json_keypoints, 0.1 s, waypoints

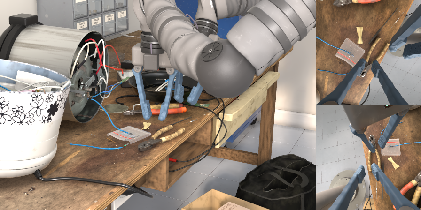R 424 59 88, 12 54 -84, 98 -22 0, 19. L 479 132 65, 0 0 -100, -100 -7 0, 19. Camera 128 1241 479, 28 -90 -32, -95 -30 0
{"right": {"points": [409.9, -5.4, 188.7, 405.3, 63.1, 88.4, 443.2, 54.6, 88.3]}, "left": {"points": [479.9, 131.9, 185.4, 460.1, 130.2, 65.5, 498.9, 133.0, 65.4]}}

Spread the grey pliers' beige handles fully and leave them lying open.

{"right": {"points": [409.5, -5.2, 189.6, 404.8, 62.8, 88.9, 442.6, 54.0, 88.7]}, "left": {"points": [479.5, 106.3, 161.4, 460.0, 110.4, 41.5, 498.0, 102.2, 41.3]}}
